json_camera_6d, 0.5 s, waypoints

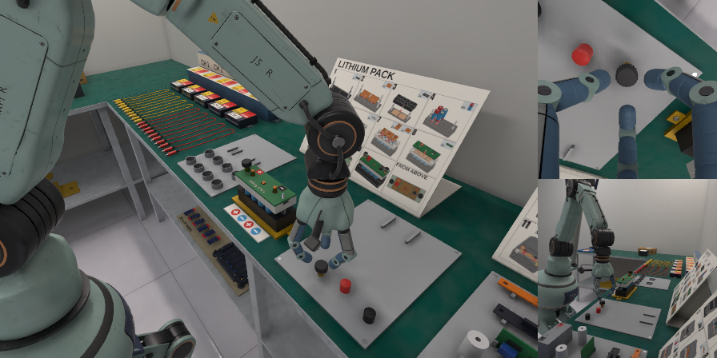R 97 135 555, 5 82 57, -64 -41 65, 36, tips 0 -26 146, 23 13 147, -22 13 147. Base. Camera 490, -5 -82 -57
{"arm": {"position": [0.097, 0.135, 0.555], "rotation": [-0.767, 0.395, -0.506, -0.640, -0.412, 0.648], "gripper": 0.036, "thumb": [0.000, -0.026, 0.146], "index": [0.023, 0.013, 0.147], "middle": [-0.022, 0.013, 0.147]}, "base": [0.000, 0.000, 0.000]}

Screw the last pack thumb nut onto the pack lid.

{"arm": {"position": [0.098, 0.155, 0.569], "rotation": [-0.768, 0.395, -0.505, -0.639, -0.412, 0.650], "gripper": 0.027, "thumb": [0.000, -0.022, 0.146], "index": [0.018, 0.011, 0.147], "middle": [-0.018, 0.010, 0.147]}, "base": [0.000, 0.000, 0.000]}
